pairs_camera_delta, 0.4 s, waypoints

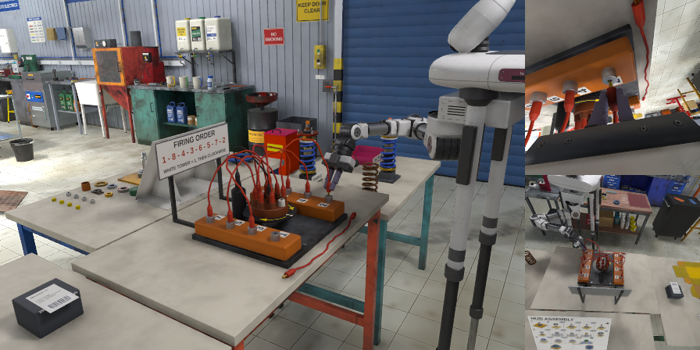R 245 42 1564, -38 91 -18, 74 18 -65, 16. Base. Camera 662, -4 -95 -31

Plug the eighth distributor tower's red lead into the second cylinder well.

position x=+1 y=+9 z=+4 rotation rx=+0.1 ry=+0.0 rz=+0.0 grip=-16 | base forward=+0 left=+0 turn_left=+0.0
